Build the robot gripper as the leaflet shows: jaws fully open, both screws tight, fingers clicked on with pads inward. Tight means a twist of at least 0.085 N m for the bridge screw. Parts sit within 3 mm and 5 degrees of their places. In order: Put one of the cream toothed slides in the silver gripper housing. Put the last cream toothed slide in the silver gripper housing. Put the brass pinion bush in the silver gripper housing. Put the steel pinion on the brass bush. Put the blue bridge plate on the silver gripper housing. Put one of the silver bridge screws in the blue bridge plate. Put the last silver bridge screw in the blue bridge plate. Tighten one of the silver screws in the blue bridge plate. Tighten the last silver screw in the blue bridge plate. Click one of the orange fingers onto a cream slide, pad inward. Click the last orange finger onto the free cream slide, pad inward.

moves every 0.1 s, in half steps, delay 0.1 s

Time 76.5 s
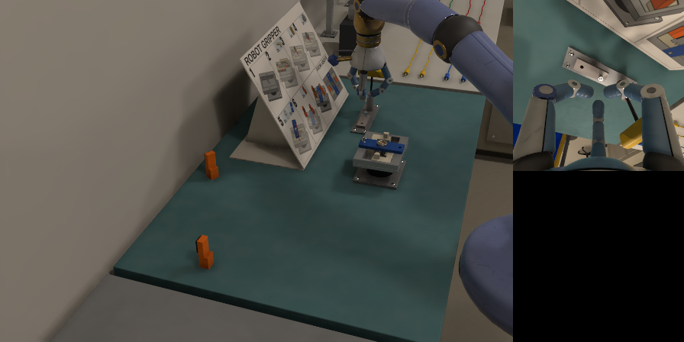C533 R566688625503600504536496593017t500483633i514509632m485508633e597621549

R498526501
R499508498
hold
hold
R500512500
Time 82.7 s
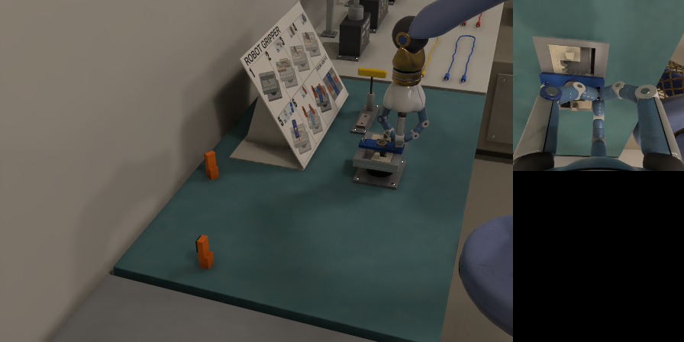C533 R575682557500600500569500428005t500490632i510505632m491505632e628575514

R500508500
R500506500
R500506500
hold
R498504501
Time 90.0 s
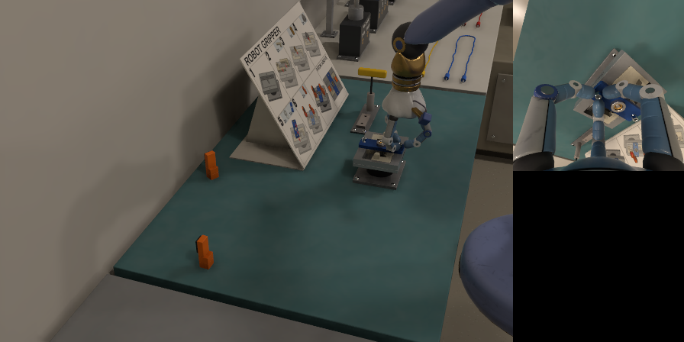C533 R574684557499600500400499501014t500485632i513508632m487508633e618574507

R500500500499384498500
R500500500500386500500
R500500500500386500500
R500500500500384500500
R500500500498384501500
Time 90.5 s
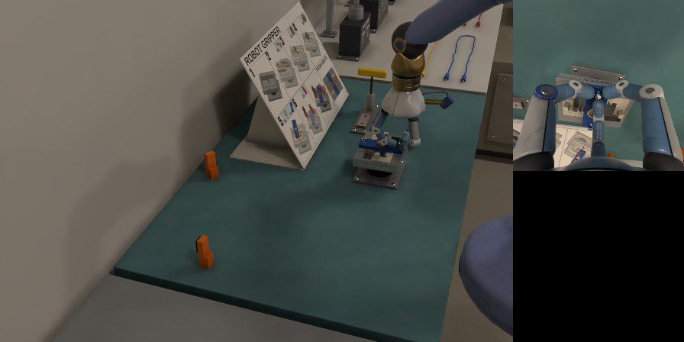C533 R574684557500600500454500411014t500485632i513508632m487508633e621574510

R502500499498384501500
R500500500500386500500
R500500500500394500500
R500498500500408500500
R500498500500420500500e521504517
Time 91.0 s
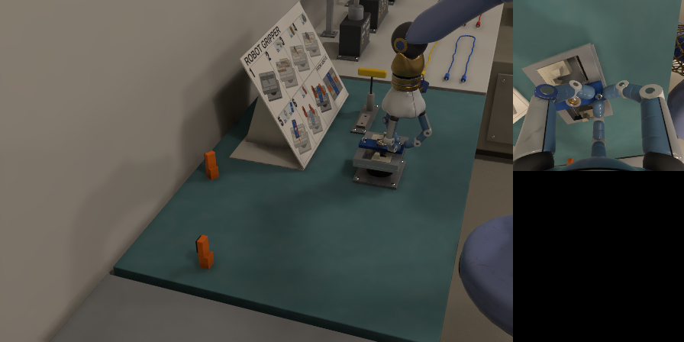C533 R574684557500600500552500414014t500485632i513508632m487508633e623575512

R500500500500450500500
R501500502501482502500
hold
hold
R500502500497504499500t500502500i499499500m502499500
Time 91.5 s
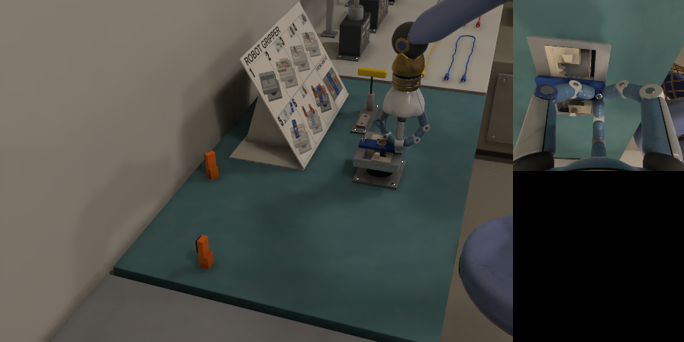C533 R575684557500600500570501428014t500485632i513508632m487508633e626575514

R500502500497508499500t500505500i496497500m504497500
R500502500500524500500m504497500
R500500500500544500500t500504500i496498500m505497500
R499500498500572500500t500499500i498499500m501500500
R500500500500596500500t500502498i497498497m503498497
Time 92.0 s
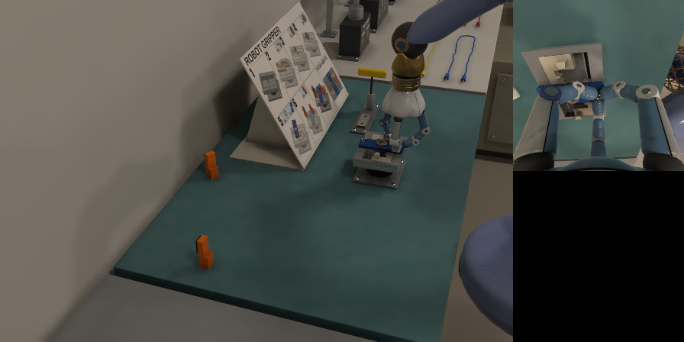C533 R574684557499600499541500409006t500489633i511506633m491506634e624575513

R500500500500606500500t500504496i493497494m506496494
R500500500500610500500t500507496i491496493m508494493
R500500500499610498500
R500500500499610498500i492496495m507495495
R500500500502610499500t500505497
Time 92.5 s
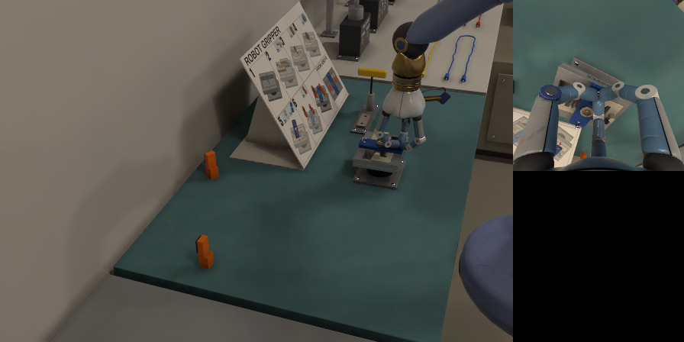C533 R574684557499600499443499418003t500491631i509505631m492505631e621575510

R500502500502610499500
R500502500500610500500i493496495
R500502500500610500500t500504497i494497496m506496496
R499502498500608500500
R499502498500608500500t500504498i495497497m505496497
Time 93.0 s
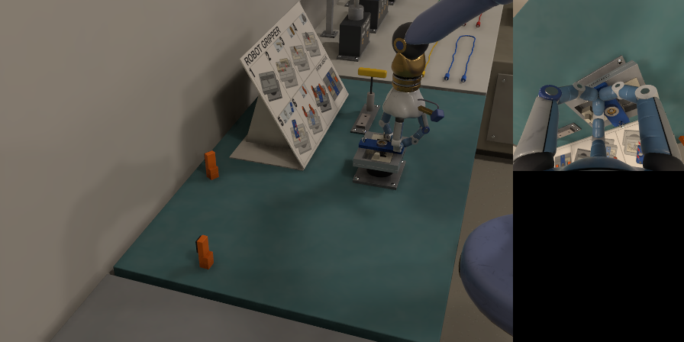C533 R574684557499600500400499508003t500490631i509505631m492504631e618574507

R500502500500610500500t500503499i496498498m504497498e495500496
R499500498500610500500
R499502498500610500500
R499502498502610499500
R500502500502608499500i497499498m503498498
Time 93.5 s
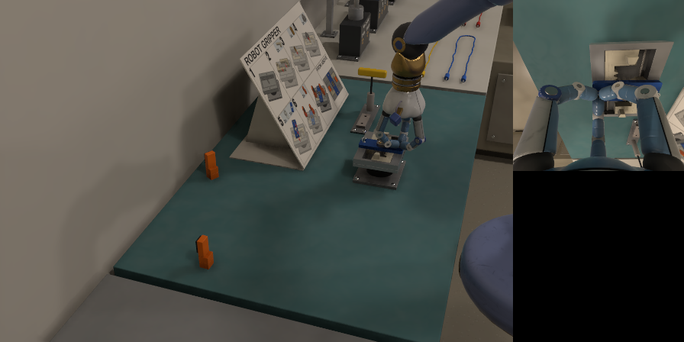C533 R575684557500600501456499590004t500490632i509505632m491505632e616574506

R500502500500610500500
R500502500500610500500
R500502500500610500500
R500502500502610499500i497498498
R500502500502610499500t500503498i496498497m504497497
